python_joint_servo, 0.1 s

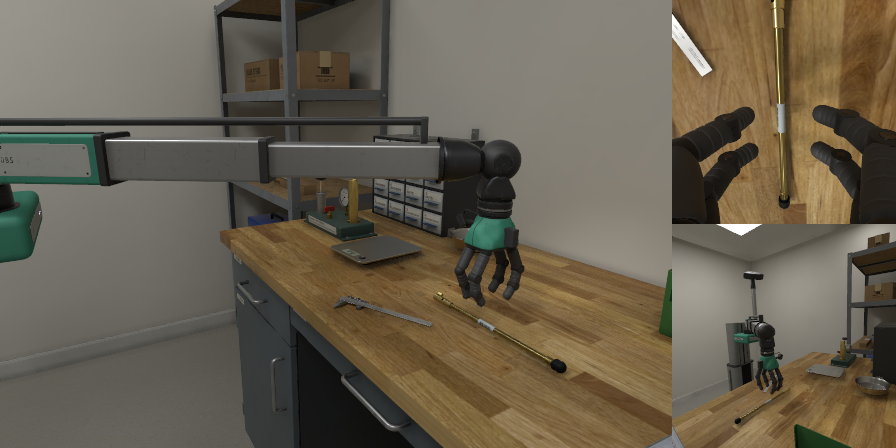R joints 36 283 282 0 -90 -33, 890 -622 973, 0 0 -100, 100 -5 0, 49, tips 18 -32 147, 18 32 147, -18 32 147, -18 -32 147. Torso joints 889. Camera 261 -1155 1317, 48 84 -26, 87 -50 -1
arm.servo_j([0.637, 0.283, 0.282, -0.002, -1.570, -0.584])
arm.gripper.move(0.049)
arm.move_thumb(0.018, -0.032, 0.147)
arm.move_index(0.018, 0.032, 0.147)
arm.move_middle(-0.018, 0.032, 0.147)
arm.move_ring(-0.018, -0.032, 0.147)
torso.move(0.889)

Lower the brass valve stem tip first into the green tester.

arm.servo_j([0.640, 0.283, 0.282, -0.001, -1.570, -0.587])
arm.gripper.move(0.030)
arm.move_thumb(0.018, -0.024, 0.146)
arm.move_index(0.018, 0.024, 0.146)
arm.move_middle(-0.018, 0.024, 0.146)
arm.move_ring(-0.018, -0.024, 0.146)
